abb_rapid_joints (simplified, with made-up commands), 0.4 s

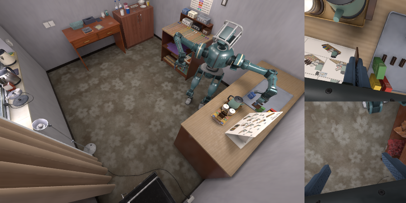R joints -7 111 12 128 109 -81 40, 325 -342 204, 0 0 -100, 0 100 0, 110. L joints 71 89 -63 93 89 -99 71, 374 539 179, 0 1 -100, -92 38 0, 3. Torso joints 366. Base. Camera 1489 2 1298, -45 -30 -84, -52 86 -3
T_ROB_R: MoveAbsJ [-7.2,110.9,12.3,127.5,109.3,-81.0,39.5], v10, fine, tool0;
T_ROB_R: g_MoveTo 110.0;
T_ROB_L: MoveAbsJ [71.4,88.6,-62.9,92.7,89.5,-98.6,71.5], v10, fine, tool0;
T_ROB_L: g_MoveTo 2.8;
Set_torso [366.3];
Set_base [0.0,0.0,0.0];

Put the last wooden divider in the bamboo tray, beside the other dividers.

T_ROB_R: MoveAbsJ [-7.2,110.8,12.2,127.6,109.1,-81.0,39.5], v10, fine, tool0;
T_ROB_L: MoveAbsJ [76.4,72.5,-65.0,86.7,85.0,-101.7,80.8], v300, fine, tool0;
T_ROB_L: g_MoveTo 0.1;
Set_base [0.1,0.0,0.0];
